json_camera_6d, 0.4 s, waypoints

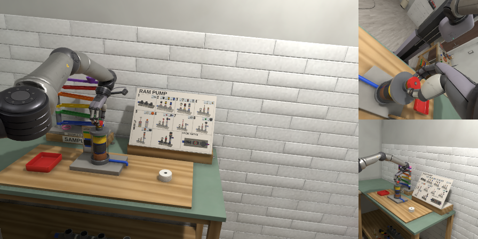R -345 10 1009, -9 93 34, -28 31 -91, 26, tips 12 20 104, 20 58 105, 5 59 105, -8 37 47. Base. Camera 611, 9 -94 -34
{"arm": {"position": [-0.345, 0.010, 1.009], "rotation": [0.956, 0.174, -0.236, -0.281, 0.310, -0.908], "gripper": 0.026, "thumb": [0.012, 0.020, 0.104], "index": [0.020, 0.058, 0.105], "middle": [0.005, 0.059, 0.105], "ring": [-0.008, 0.037, 0.047]}, "base": [0.000, 0.000, 0.000]}

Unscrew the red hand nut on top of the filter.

{"arm": {"position": [-0.346, 0.010, 1.009], "rotation": [0.772, -0.154, 0.617, 0.630, 0.321, -0.707], "gripper": 0.012, "thumb": [0.013, 0.034, 0.101], "index": [0.019, 0.052, 0.103], "middle": [0.005, 0.052, 0.103], "ring": [-0.008, 0.037, 0.047]}, "base": [0.000, 0.000, 0.000]}
